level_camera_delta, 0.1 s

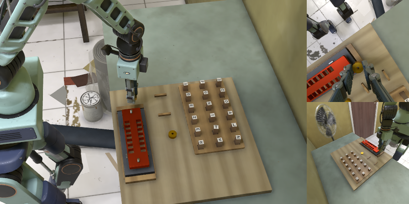R -72 1057 880, 0 100 0, 19 0 98, 25. Base. Camera 1162, 0 78 62, 100 0 0

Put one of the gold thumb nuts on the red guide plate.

R497501476500452500476 B500500500
